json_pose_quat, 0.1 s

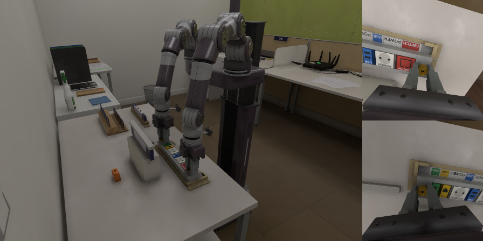R 427 136 60, 1 0 -100, -34 94 0, 24. L 427 396 60, 1 0 -100, -5 100 0, 23. Base. Camera 774 973 606, -42 -79 -45, -88 47 -2
{"right": {"position": [0.427, 0.136, 0.060], "rotation": [0.005, -0.174, 0.985, 0.001], "gripper": 0.024}, "left": {"position": [0.427, 0.396, 0.060], "rotation": [0.004, -0.024, 1.000, -0.002], "gripper": 0.023}, "base": [0.000, 0.000, 0.000]}

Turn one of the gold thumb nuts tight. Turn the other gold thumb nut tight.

{"right": {"rotation": [0.004, 0.074, 0.997, 0.003], "gripper": 0.000}, "left": {"position": [0.425, 0.398, 0.059], "rotation": [0.002, 0.219, 0.976, 0.001], "gripper": 0.000}}
